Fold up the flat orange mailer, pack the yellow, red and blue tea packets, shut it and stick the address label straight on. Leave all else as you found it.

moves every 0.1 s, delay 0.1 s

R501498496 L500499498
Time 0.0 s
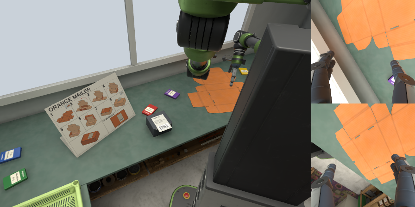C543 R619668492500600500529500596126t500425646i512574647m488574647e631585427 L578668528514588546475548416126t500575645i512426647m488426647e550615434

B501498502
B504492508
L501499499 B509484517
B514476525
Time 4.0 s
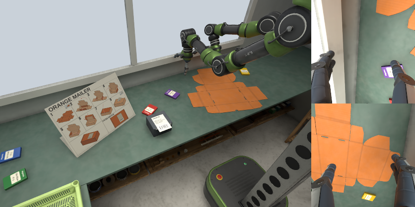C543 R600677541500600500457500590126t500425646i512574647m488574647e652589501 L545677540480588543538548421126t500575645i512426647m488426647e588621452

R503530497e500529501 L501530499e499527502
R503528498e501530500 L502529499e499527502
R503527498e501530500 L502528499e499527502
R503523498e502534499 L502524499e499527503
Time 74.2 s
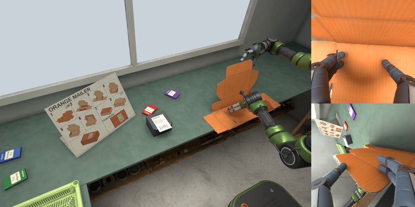C543 R641657507437560450560578518069t500455645i512540647m488542646e718626459 L633715470474586544590505543087t500553645i512450647m488447645e644664352

R507532458502496490500t500499500i500502500m500501500
R505535463502497489500
R503526475501498492500
R502514488
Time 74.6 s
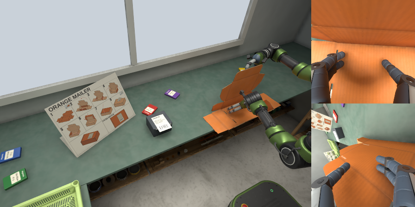C543 R644666493445567449565572524063t500459645i512539646m488539646e720639447 L633715470474586544590505543087t500553645i512450647m488447645e644664352

R500498502500500501500m500502501
R499487511499501504500m500503501
R498479518498501506500
R497477521498501507500
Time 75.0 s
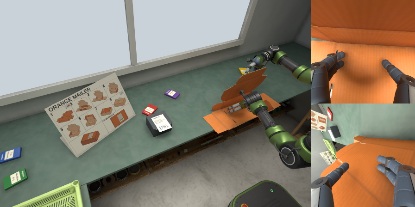C543 R645668492447568449566571525066t500458645i512540646m488541647e720640446 L633715470474586544590505543087t500553645i512450647m488448645e644664352

R495478524498501507500
R495480526498502506500m500499500
R493483527498503504500
R493486528498505501500
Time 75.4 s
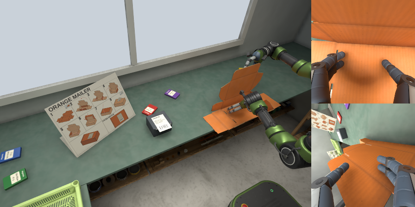C543 R643661499441562448561576522066t500458645i512540646m488542647e719633452 L633715470474586544590505543087t500553645i512450647m488448645e644664352

R492491527499506499500
R492494526501506499500
R495497519506503504500
R498497512511500510500
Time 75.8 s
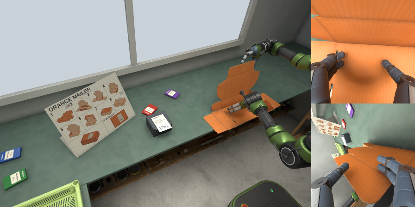C543 R641657508438561450561577518066t500458645i512540646m488541647e717625459 L633715470474586544590505543087t500553645i512450647m488447645e644664352

R501498507515497515500
R502498504517496517500
R503498504518496518500
R503498503517496517500
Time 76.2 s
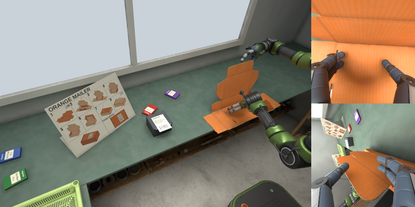C543 R641656512430558458550581530066t500458645i512540646m488541647e718623461 L633715470474586544590505543087t500553645i512450647m488447645e644664352

R502498502512497512500
hold
hold
hold
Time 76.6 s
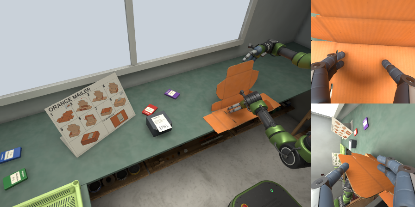C543 R641655513423553464536582544066t500458645i512540646m488541647e719623461 L633715470474586544590505543087t500553645i512450647m488447645e644664352

hold
R512489504501504500500t500496500i500505500m500504499 L498506496
R525477508503508499500t500488500i500513500m500512499 L498498496
R539468509504512498500t500480501i500521501m500520500 L498489494498502500500t500498500i500499500m500501501
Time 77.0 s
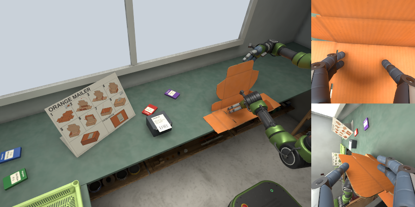C543 R642654513423553465536582544067t500457645i512541646m488542647e720624461 L633715470474586544590505543088t500554645i512450647m488448645e644664352

R553466505504514498500t500481500i500519500m500519500 L496480487500511498500t500504502i500493501m500494502
R565469499504515498500 L493471479503520495500t500516502i500483501m500484502
R574479491505515498500 L492467472504526493500t500518501i500480500m500481501
R577491485505515498500 L494464468505528492500t500516498i500485499m500486499
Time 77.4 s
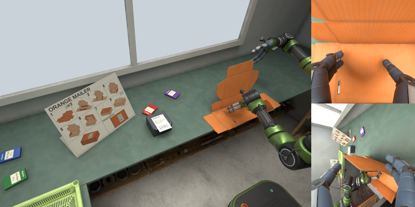C543 R657645517420556479544579542109t500436646i512562647m488562647e730638452 L632710466480587545594503534100t500559647i512442648m488442648e644664350

R576506479505515498500 L502459464505527492500i500491499m500492499
R573518475504515498500 L514455461504525493500m500496499
R570528471504515498500 L532458463503522494500
R566535468504514498500 L548466468502520494500
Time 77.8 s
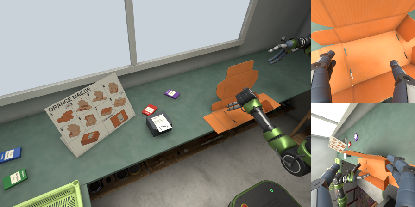C543 R682644512419559497554575538112t500435645i512564646m488564647e742650438 L632697456503585553600494505126t500574645i512426647m488427647e644664345

R562542466505514498500 L560477478502518494500
R557548466504514498500 L568489487502516495500
R552553466504514498500 L570502497502515495500
R547557466504514498500 L566514504502514495500
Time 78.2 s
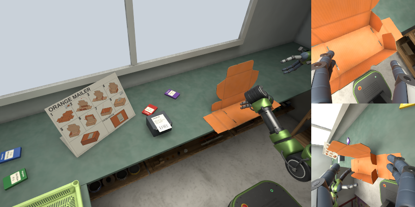C543 R704657502421560514561572532112t500435645i512564646m488564647e749660418 L650688448519583553598488484126t500575645i512425647m488426647e646665340

R542560466504513497500 L546529512502513495500
R538563466504513497500 L521540516502513496500
R533566468504513497500 L486543515502512496500
R528569469504514497500 L464539511501511496500
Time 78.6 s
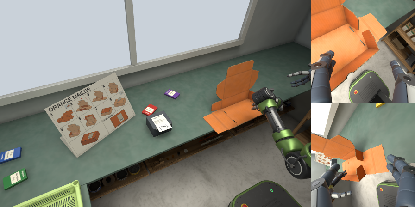C543 R719677492426561528567570526112t500435645i512564646m488564647e748664398 L667695451531580551594484469126t500575645i512426647m488426647e646664343

R523572471504514497500 L464532506499508497500
R518574472504514497500 L478528502497506498500
R512577475504513497500 L491525499496504499500
R506578478504513497500 L497523499496503499500t500499501i500501500
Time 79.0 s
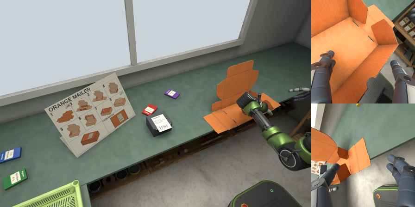C543 R727700483433561543572567518112t500435645i512564646m488564647e744664384 L658707454539579547589480459126t500575645i512426647m488426647e643664351

R498579482504513497500 L498516500497499500500t500493503i500505502m500504502
R493574486504513497500 L498514502497496499500t500486504i500510503m500510503
R493553491 L498514503497494498500t500475505i500518505m500518505
L498513504496493497500t500477504i500518504m500519505
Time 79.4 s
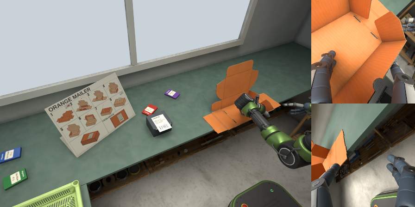C543 R728725477441559555575565510112t500435645i512564646m488564647e742664379 L657710454538580546589482459122t500569648i512430648m488428647e642663353

R498510499500502499500 L499513504496493496500t500472502i500522503m500526505
L500513504496493494500t500478500i500517501m500525504
L500513503497493494500t500481497i500514499m500526502
L500514503497493494500t500486496i500509498m500526501
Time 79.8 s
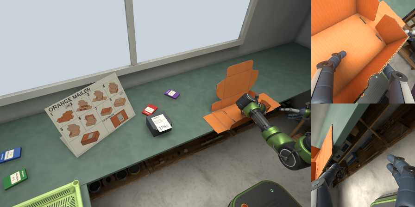C543 R727732476444560558577564508112t500435645i512564646m488564647e742664379 L656711456532581549593484466080t500542652i512454653m488436649e643664352

L499514504497492494500t500485496i500507498m500528501
L498513504496492493500t500483495i500506497m500531500
L499513502496493493500t500480493i500509495m500535498
Lt500487495i500502496m500529499
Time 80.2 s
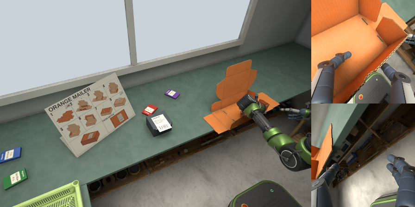C543 R728733476445560558577564507112t500435645i512564646m488564647e742664379 L655711458528581552595485471073t500542649i512465650m488438647e643664351

Lt500494497i500493498m500522500
Lt500499499i500488500m500512501
L500510499t500501500i500489500m500507501
Rt500501500i500499500m500499500 Lt500502500i500491500m500504501
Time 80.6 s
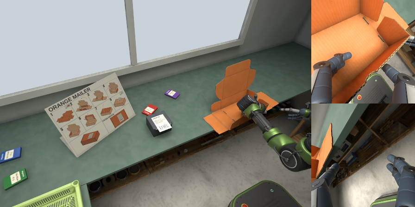C543 R728733476445560558577564507112t500435645i512564646m488564647e742664379 L655712458528581552595484474069t500542645i512463647m488450645e643664350

R497486503500498499500t500510500i500490500m500491500 Lt500503500i500493500m500503502
R493464506501496497500t500512500i500487500m500488500 Lt500503500m500502502
R486446512502493495500t500503500i500499500m500499500 Li500497500m500501502
R480438519502492494500t500511501i500492501m500492501 Lt500502500i500498500
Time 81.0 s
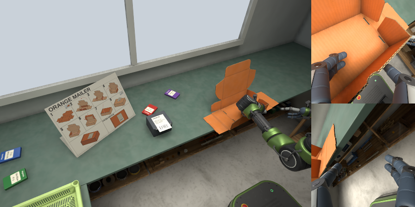C543 R727729477444560557577563509097t500443645i512556646m488557647e741664378 L655712458528581552595483475077t500546645i512454647m488451645e643664351

R473441527503491493500t500504500i500496500m500496500 Li500498500m500500502
R467446534503490493500t500511500i500490500m500491500
R461455541503490494500t500522498i500482499m500482499 Lt500501500
R456464545503490494500t500498500i500501500m500500499 Li500499500
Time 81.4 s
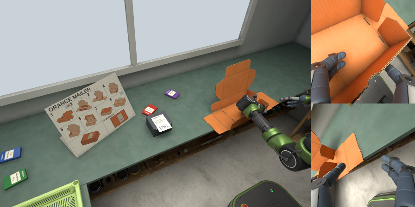C543 R719709484444564553581556518083t500450646i512550647m488551647e743664377 L655712458529580552595482475080t500548645i512452647m488451645e643664351

R451474547503490493500m500505500
R448483547503489493500m500509500
R444493544503489493500
R442502541503489493500
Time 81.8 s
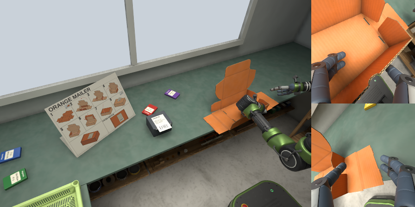C543 R704700499443566549582549529082t500450646i512549647m488550647e746664391 L655712458528581552595482475081t500549645i512451647m488451645e643664351

R440513535503490493500
R439523528503489492500
R450525518502491494500
R469522509
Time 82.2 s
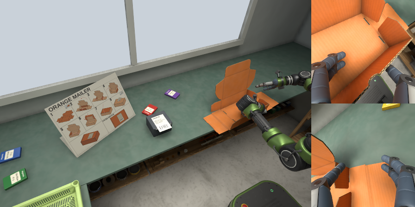C543 R684702511443570544582541541085t500448646i512551647m488551647e743662409 L655712458528581552595482475081t500549645i512451647m488451645e643664351

R487518503
R497515500
R502511497
R505506493
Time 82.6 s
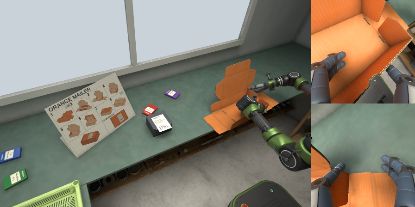C543 R676709513443571542581538545085t500448646i512551647m488551647e740660415 L654712458528581552595482475082t500550645i512451647m488451645e643664351

R507503488500501500500
R509503485500502500500
R511503484500504500500m500502500
R512503484499506500500m500503500
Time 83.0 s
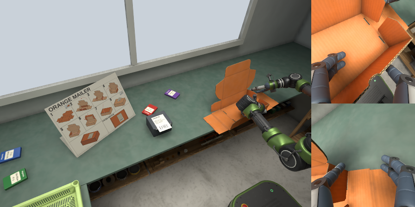C543 R678710511444571543581537545084t500448646i512551647m488549647e741661412 L654712458529581552595482475082t500550645i512451647m488451645e643664351

R511503486499506500500m500504500
hold
R504498494498503500500
R502489496m500505500
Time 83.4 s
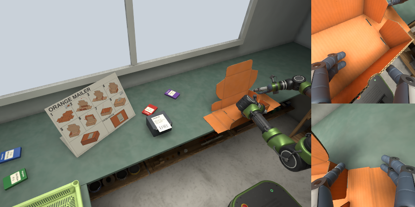C543 R681709508446570547583537541084t500448646i512551647m488548647e742663406 L655712458529581552595482475082t500551645i512451647m488453645e643664350

R501485498m500506500
Rm500502500
Rm500499500
Rm500498500
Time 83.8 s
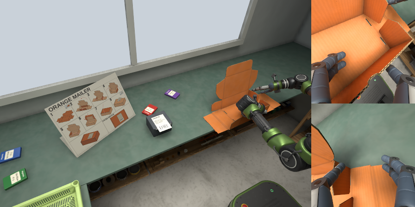C543 R682706507447571546584537539086t500448646i512551647m488553647e742663404 L655712458529581552595482474082t500551645i512451647m488452645e643664350

hold
hold
R517493484499501500500t500494500i500506500m500505500
R535487468498502501500t500486500i500514500m500512500
R551488456496503501500
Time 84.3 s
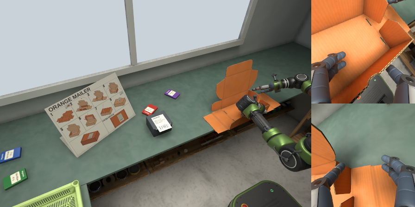C543 R683705506447571546584538539088t500447646i512552647m488552647e743663403 L655712458529581551595482475082t500551645i512451647m488453645e643664350

R559494454496504502500
R562505456495505502500
R563516458494506503500
R562526461493507504500
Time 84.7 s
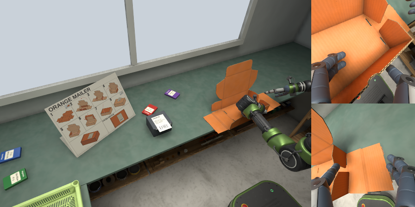C543 R701702492447572545585541534111t500435646i512564647m488563647e746665387 L655712458529581552595482475082t500551645i512451647m488452645e643664351

R561534464493508506500
R557543467493509507500
R549551471493511509500
R530558484493513512500
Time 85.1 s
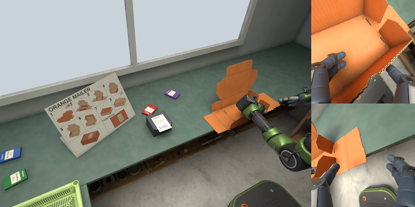C543 R721712480447572545584548523112t500435646i512564647m488563647e743664378 L655712458529581552595482475082t500551645i512451647m488452645e643664351

R511559496493514513500
R500545503495511509500
hold
R499510502499503501500
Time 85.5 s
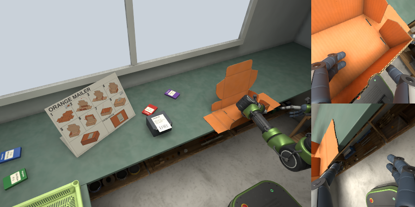C543 R728730476443568547579560508112t500435646i512564647m488563647e743664381 L655712458529581552595482475082t500551645i512451647m488452645e643664351

hold
hold
hold
R496500507
R493500514
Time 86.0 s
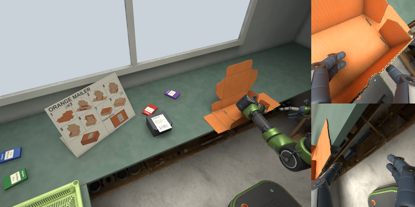C543 R728732477444567548579561506112t500435646i512564647m488563647e743664381 L655712458529581552595482475082t500551645i512451647m488452645e643664351

R491500520499499500500
R491498520
R492489515496498501500
R494478509494498502500
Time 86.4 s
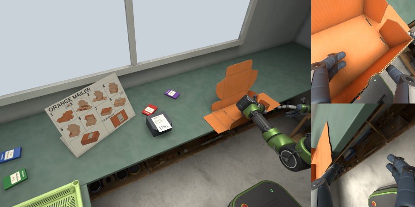C543 R725732482444568547579561506112t500435646i512564647m488563647e745665386 L655712458529581552595482475082t500551645i512451647m488452645e643664351

R492466507490496503500
R489459507487495503500
R484453508487493500500
R479450508488492497500t500500499
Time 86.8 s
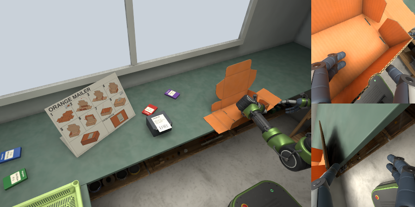C543 R723723484440571538577564503112t500435646i512564647m488563647e745665386 L655712458529581552595482475082t500551645i512451647m488452645e643664351

R473450507491491494500
R468452504494491494500t500499499
R462456501497490494500
R458461499500490495500t500500499
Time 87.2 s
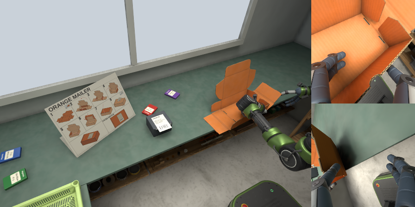C543 R715707486441577524580560503111t500436645i512564647m488563647e746665389 L655712459529581552595482475082t500551645i512451647m488451645e643664351

R453467498506489494500t500499500i500499500m500499500
R450474497512489494500t500501500i500497500m500498500
R449480496516489494500t500504501
R450484496517490494500t500510501i500494501m500494501
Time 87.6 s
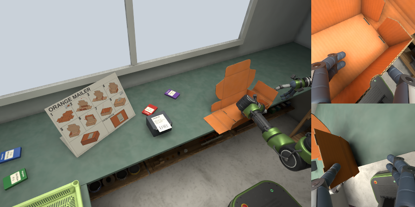C543 R700696486445580521583553516109t500437645i512563647m488563647e746664391 L655712458529581552595482475083t500551645i512451647m488451645e643664351

R456490497516492495500t500520501i500486502m500486502
R462496499514495496500t500522500i500483501m500483501
R467500499513496497500t500524498i500479500m500479500
R471502500512497497500t500485498i500506498m500506498
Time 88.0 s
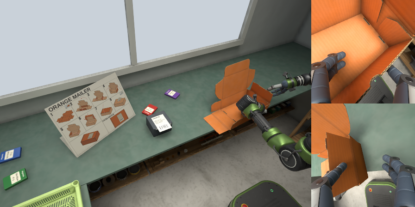C543 R685692485447579531584543533077t500456647i512551648m488551648e745665390 L655712458529580552595482475083t500551645i512451647m488451645e643664351

R480502499509497498500t500474498
R488501499t500468498
R495501499502499500500t500477496
Rt500486497i500502500
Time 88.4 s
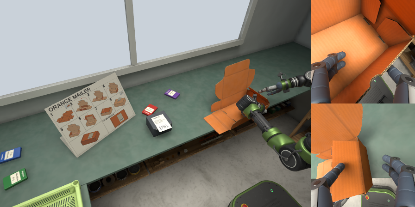C543 R678692485448577537584537540094t500443645i512554647m488554647e745665389 L655712458529581552595482475083t500551645i512451647m488451645e643664351

hold
Rt500498500
R496503500501500499500t500509502i500497500m500497500
R490507500503500498500t500511503
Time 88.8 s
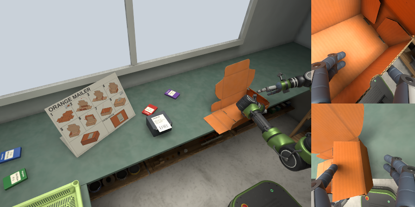C543 R678692485448576538584537540108t500431643i512557647m488556646e745665389 L655712458529580552595482475083t500551645i512451647m488451645e643664351

R484511500505499497500t500508502i500495500m500495500
R481514500507499497500t500509502i500498500m500497500
R482516501507500497500t500516503i500492501m500492501
R484518501505500498500t500528502i500484500m500483500
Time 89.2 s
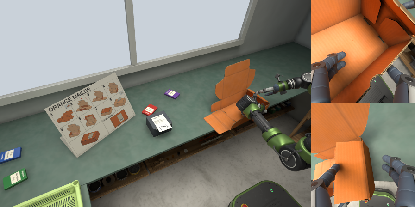C543 R674695485449576540584534543098t500437644i512553647m488552646e745665389 L655712458529580552595482475083t500551645i512451647m488451645e643664351

R487520502504501500500t500526501i500483500m500483500
R489522503503501501500t500528498i500482499m500482499
R491522503503501501500t500512499i500493500m500494500
R494523505t500498499i500507500m500507500
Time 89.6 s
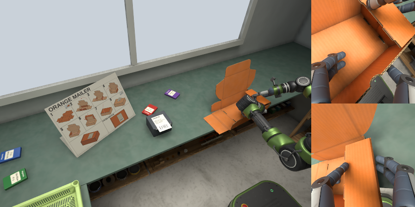C543 R669700485448573544584532545060t500458646i512535647m488537647e745665389 L655712458529580552595482475083t500551645i512451647m488451645e643664351

R496524507t500501499i500508500m500506500
R497519507501500498500i500506500
R498515505502500498500t500504500i500499500m500498500
R500512503503500497500t500505500i500497500m500496500
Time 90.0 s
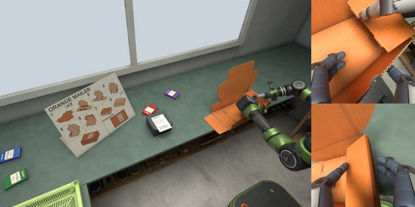C543 R667707486448573545584531545066t500458645i512540647m488541647e745665390 L655712458529580552595482475083t500551645i512451647m488451645e643664351

R501509503503500497500t500500501i500495500m500495500
R502507503503500496500t500501500i500499500m500499500
R502505502504500496500t500506499i500496499m500497499
R502504501504500496500t500507499
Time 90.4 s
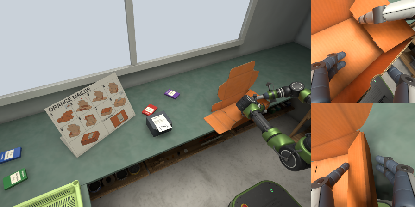C543 R668710487451573548584527546061t500459646i512537647m488537647e744664391 L655712458529580552595482475083t500551645i512451647m488451645e643664351

R502503501504500496500t500507499i500496499m500496499
R502503501504500496500t500507500i500497500m500497500
R502502501504501497500t500507500i500497500m500497500
R502501501504501497500t500508499i500496500m500496500
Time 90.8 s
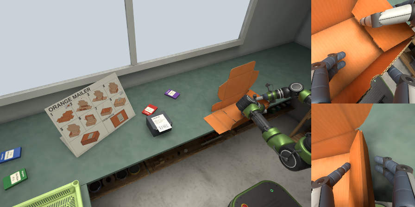C543 R668711488454573551585521547054t500463645i512533646m488534646e745665390 L655712458529580552595482475083t500551645i512451647m488451645e643664351

R502500500503502498500t500509499i500495500m500495500
R502500500503502498500t500509499i500495500m500494500
R501501500503502498500t500510498i500494499m500494499
R501501500503502498500t500510498i500494499m500493499
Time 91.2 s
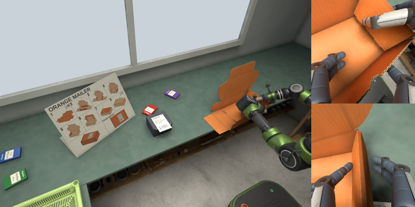C543 R669711488457572554587517547043t500469645i512528646m488529646e745665389 L655712458529580552595482475083t500551645i512451647m488451645e643664351

R501500500503502498500t500511498i500493499m500493499
R502500500503502498500t500510498i500494499m500494499
R502500500503501498500t500510498i500493499m500494499
R501499500503501498500t500511498i500493499m500493499
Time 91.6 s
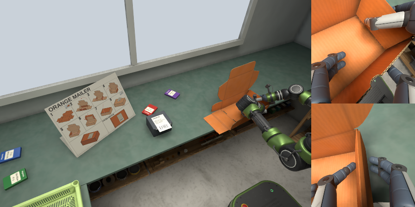C543 R669712488459571558588513545028t500477644i512521645m488522645e746665388 L655712458529580552595482475083t500551645i512451647m488451645e643664351

Rt500511497i500494499m500493499
R501498500502500498500t500512497i500494499m500493499
R502498500502500498500t500513496i500494499m500493499
R502498500502500498500t500514496i500494499m500492498
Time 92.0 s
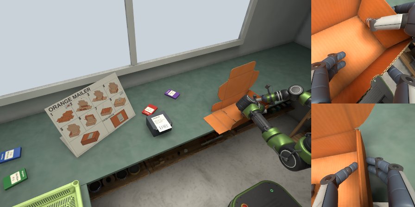C543 R669712488461570560589510545017t500481644i512514644m488516644e746665387 L655712458529580552595482475083t500551645i512451647m488452645e643664351

R502497500502500498500t500514495i500493498m500491497
R502497500502500498500t500515494i500491497m500490496
R501497501502500498500t500516494i500491497m500489497
R501497501t500517493i500490497m500489496
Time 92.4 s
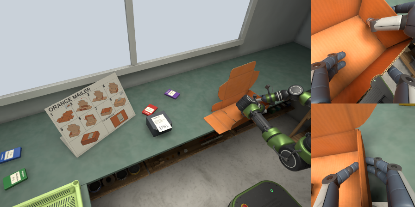C543 R669712488463570561589507546013t500483644i512513644m488514644e746665386 L655712458529580552595482475083t500551645i512451647m488452645e643664351

Rt500517493m500488496
Rt500518492i500489496m500488495
R501496501t500519491i500488495m500487495
Rt500520491m500487495
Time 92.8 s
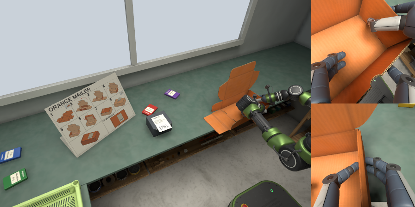C543 R669712488464570562589505546010t500484644i512511644m488513645e746665386 L655712458529580552595482475083t500551645i512451647m488452645e643664351

hold
Rt500521490i500487494m500486494
R501497500502501501500
R501500500506501501500t500522489i500485494m500484494
